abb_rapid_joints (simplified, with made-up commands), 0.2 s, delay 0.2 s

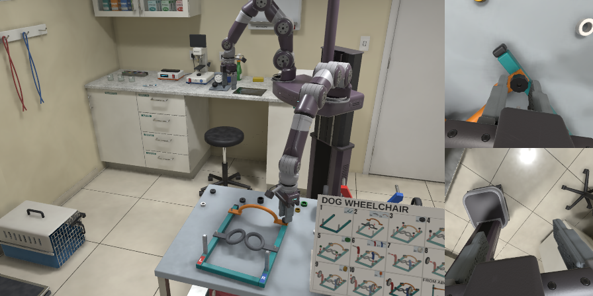R joints 42 3 27 117 0 33 -42, 279 -386 334, 0 0 -100, 0 -100 0, 94. L joints 29 78 14 52 1 35 143, 498 433 56, 1 0 -100, 11 99 0, 32. Torso joints 915. Base. Camera 1218 1304 898, -42 -79 -44, -88 47 -2
T_ROB_R: MoveAbsJ [42.3,2.9,27.3,116.9,0.0,33.0,-42.3], v10, fine, tool0;
T_ROB_R: g_MoveTo 94.0;
T_ROB_L: MoveAbsJ [29.5,77.9,14.4,52.0,0.9,35.3,143.5], v10, fine, tool0;
T_ROB_L: g_MoveTo 31.9;
Set_torso [914.5];
Set_base [0.0,0.0,0.0];

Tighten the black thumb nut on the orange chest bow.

T_ROB_R: MoveAbsJ [42.3,2.9,27.3,116.8,0.0,33.0,-42.2], v10, fine, tool0;
T_ROB_L: MoveAbsJ [29.4,80.4,13.7,50.0,0.9,35.4,143.5], v50, fine, tool0;
T_ROB_L: g_MoveTo 0.0;
Set_base [0.1,0.0,0.0];
